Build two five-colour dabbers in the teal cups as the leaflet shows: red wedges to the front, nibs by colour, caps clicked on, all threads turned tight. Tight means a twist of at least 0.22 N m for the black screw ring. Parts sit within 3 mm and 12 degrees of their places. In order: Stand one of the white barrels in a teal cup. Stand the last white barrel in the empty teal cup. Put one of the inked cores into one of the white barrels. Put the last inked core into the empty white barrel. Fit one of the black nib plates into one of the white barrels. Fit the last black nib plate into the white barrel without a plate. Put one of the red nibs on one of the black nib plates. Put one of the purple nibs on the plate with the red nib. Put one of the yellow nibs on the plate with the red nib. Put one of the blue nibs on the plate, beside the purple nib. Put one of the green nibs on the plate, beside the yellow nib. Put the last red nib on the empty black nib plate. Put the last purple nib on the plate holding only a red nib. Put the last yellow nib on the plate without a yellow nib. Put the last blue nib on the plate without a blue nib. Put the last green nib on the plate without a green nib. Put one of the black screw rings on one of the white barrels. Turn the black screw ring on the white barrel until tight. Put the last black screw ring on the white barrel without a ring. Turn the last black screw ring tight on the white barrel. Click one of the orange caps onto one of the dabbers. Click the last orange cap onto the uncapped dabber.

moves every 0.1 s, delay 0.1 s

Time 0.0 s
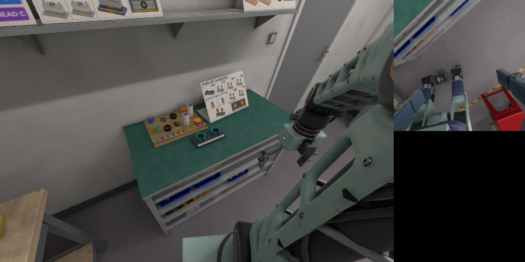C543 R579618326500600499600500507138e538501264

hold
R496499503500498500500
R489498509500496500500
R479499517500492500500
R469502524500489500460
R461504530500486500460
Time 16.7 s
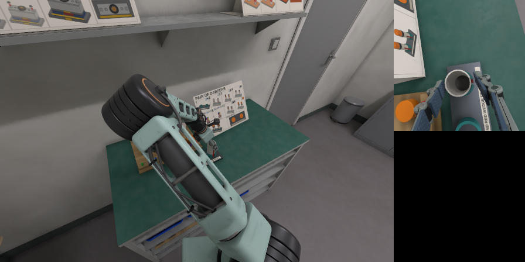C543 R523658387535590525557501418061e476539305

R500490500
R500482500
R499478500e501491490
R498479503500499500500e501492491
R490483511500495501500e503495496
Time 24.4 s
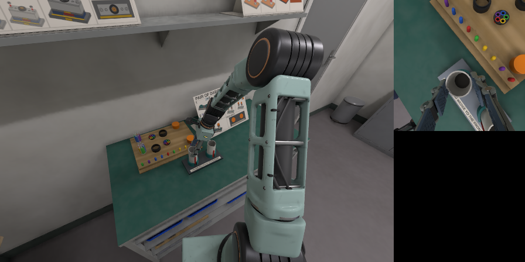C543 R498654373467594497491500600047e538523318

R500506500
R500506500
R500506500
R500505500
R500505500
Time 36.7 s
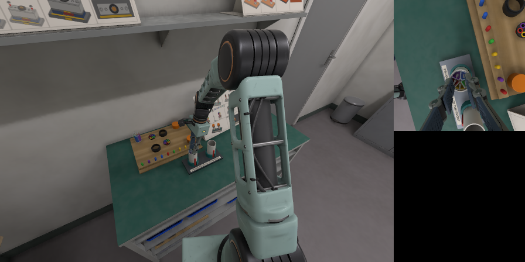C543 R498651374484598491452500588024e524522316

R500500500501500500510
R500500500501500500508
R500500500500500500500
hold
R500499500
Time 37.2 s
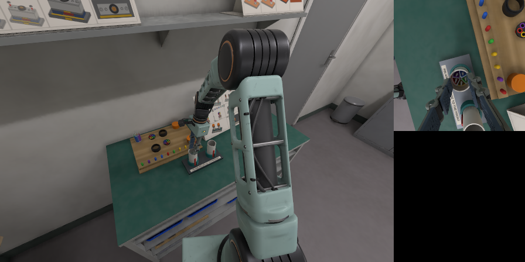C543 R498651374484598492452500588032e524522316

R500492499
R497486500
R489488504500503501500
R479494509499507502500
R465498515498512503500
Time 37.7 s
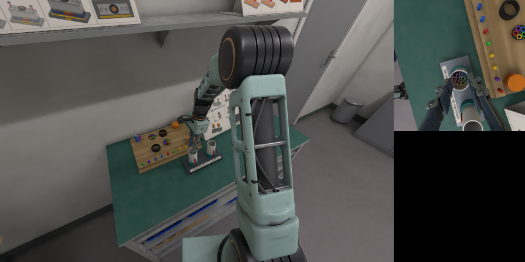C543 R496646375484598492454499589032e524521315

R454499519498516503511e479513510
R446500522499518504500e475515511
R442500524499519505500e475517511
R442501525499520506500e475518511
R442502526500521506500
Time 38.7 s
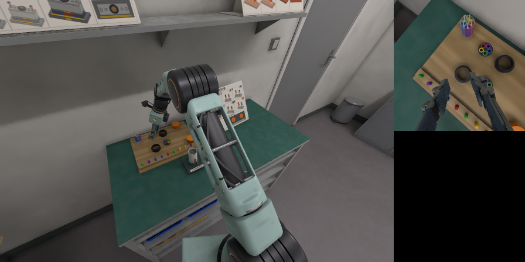C543 R440648399468594506519500598043e498541325

R446505524503519505500
R453506520503517504500
R461506517502514504500
R473506513502510503500
R483505509502506502500
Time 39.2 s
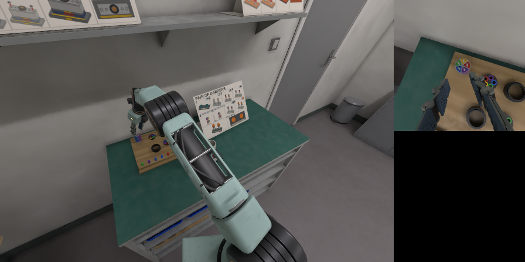C543 R414651411465592520549500587043e482558326

hold
R498501501
hold
hold
R499504505501502502500
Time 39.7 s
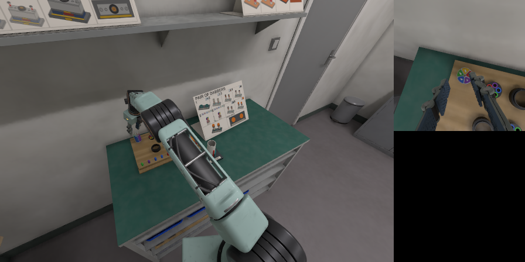C543 R409652413465591523554500584043e480563326

R498509510503504504500
R498514511503505505500
R498515510503505505500
R499515506502503503500
R500515502
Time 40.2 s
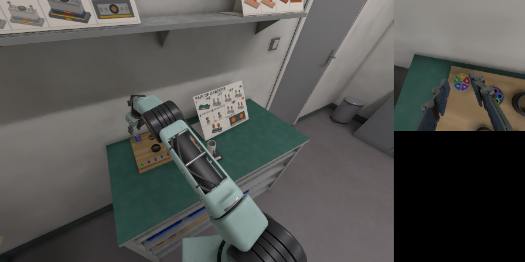C543 R408657417461587529559500580043e480565327

R500510500
hold
hold
hold
hold
R500500500500500500477
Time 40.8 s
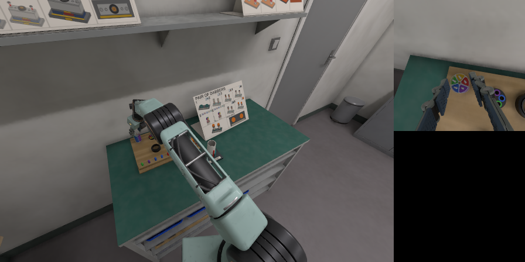C543 R408661417460587530560500580043e480567328

hold
hold
hold
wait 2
R501496500500500500495
R501490500500501500500
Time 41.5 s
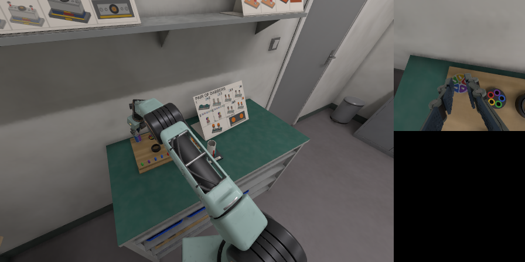C543 R408661417460587530560500580024e480567328

R507486499500504500500
R516487496500508500500
R528487493500514500500e499464480
R541485490500520500500
R550483487499525500500
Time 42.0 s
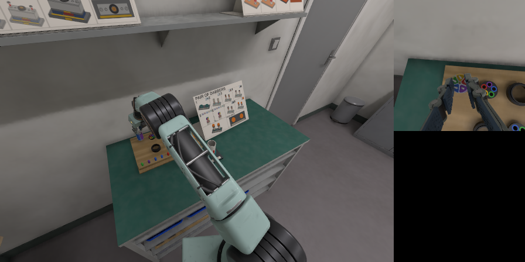C543 R415655416463586535569500572024e480556323

R555483486499527499500
R557484486499529499500
R557485486499530499500
R559485486499530499500
R558485486499529499500e483492465
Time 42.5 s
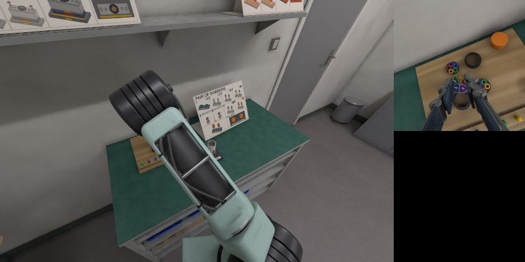C543 R444646408484586548595501530024e479536305

R559486485499530499500e481497467
R559486485499530499500e482501471
R558487486499530499500
R559487485499530499500
R558488485499530499500
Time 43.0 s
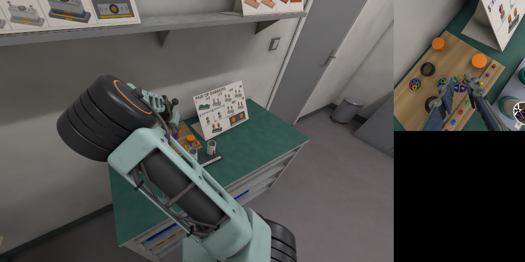C543 R476638400511587549597502476024e472533290

R559488485499530499500
R557489486499529499500
R556490486499528499500e489515503
R551492487500526498500e490516507
R544495489500523498500e494513510
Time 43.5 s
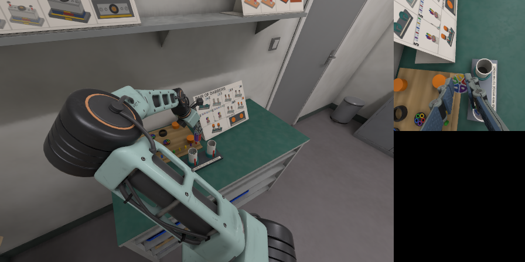C543 R507632391534587536571501430024e467537287

R533499492499517499500e496511511
R523502494499511500500
R513503497500507500500
hold
R501500500
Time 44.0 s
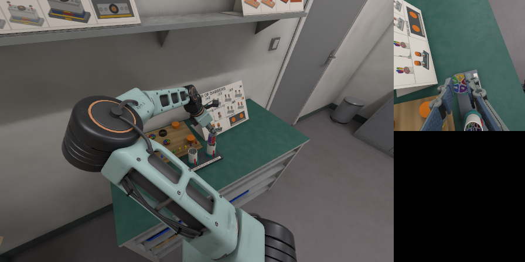C543 R523631387543587524548501412024e466541291

hold
hold
R500502500500499499500
R499504500
R499505500499499499500
R500505500
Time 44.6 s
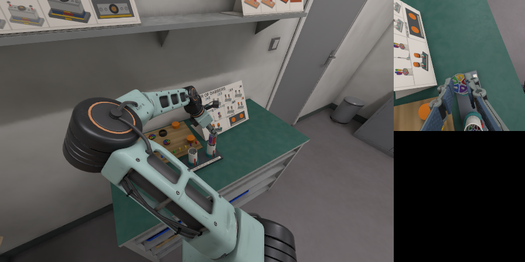C543 R523632387544586525548500412024e465542292

R500506500
R500506500
R500506500
R500506500
R500505500
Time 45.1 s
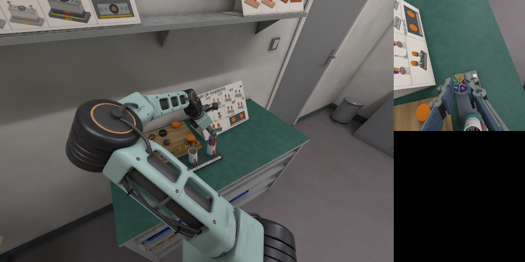C543 R524635387544586524549499413024e465543293

R500505500
R500506500
R500506500
R500506500
R500505500
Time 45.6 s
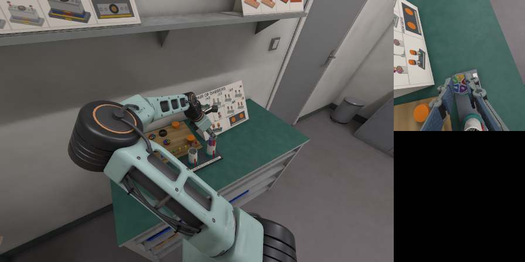C543 R524638387544586524549499413024e464545294

R500505500
R500506500
R500506500
R500505500
R500505500
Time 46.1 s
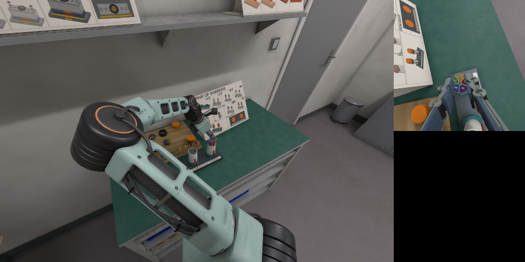C543 R524641387544586524549499413024e464546295

R500506500
R500506500
R500506499
R500505500
R499505500
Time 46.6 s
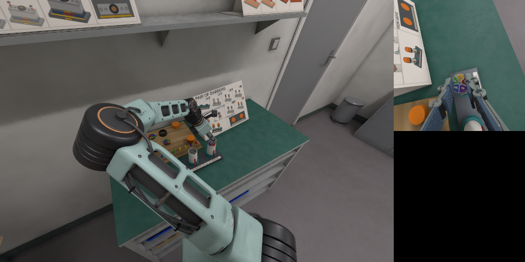C543 R524644387544586524549499413024e464547296

R499506500
R500506500
R500506500
R500505500
R500505500
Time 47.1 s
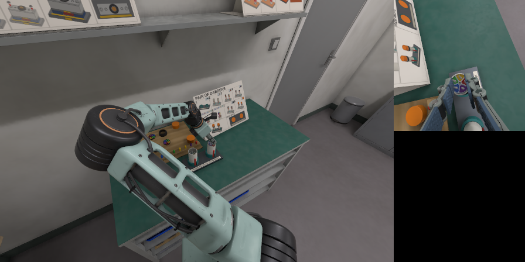C543 R523648387544586524549499413024e463548297

R500505500
R500504500
hold
hold
R500500500500500500510
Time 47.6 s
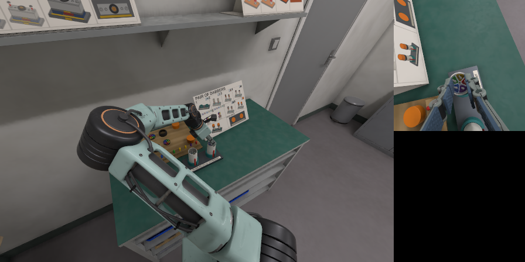C543 R523650387544586524549499413024e463549297

R500500500500500500508
hold
hold
hold
R500495500
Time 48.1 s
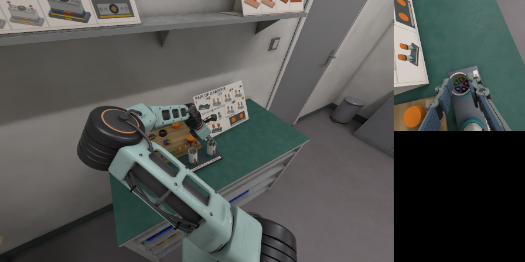C543 R523650387544586524549499413032e463549297

R500488500
R495488502500498500500
R487494505499495502528
R475502509498490504500
R465507513496485505500e508492504
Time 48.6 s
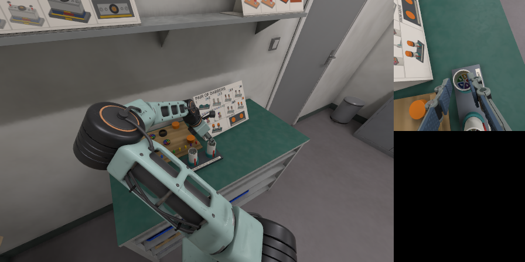C543 R520646389541587526554500416039e464547296

R455511516495481506500e509494509
R448514519494478507500
R445515520493476507500
R445516519492476507500
R444517519492476506500
